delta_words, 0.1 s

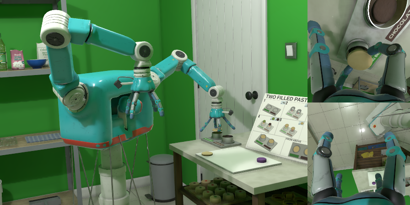R -45 228 1327, 0 100 0, 54 0 84, 126, tips 0 -73 123, 72 0 123, 0 72 123, -72 0 123. L 328 474 2054, 0 100 0, 6 0 -100, 47, tips 0 32 112, 91 0 113, 0 -29 111, -91 0 113. Base. Camera 531, -1 14 99, 100 5 0

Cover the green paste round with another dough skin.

R right 0 L right 1 down 1 away 3 tipaway 0 close 3t500499500i503500497m500501500r497500498 B500500500
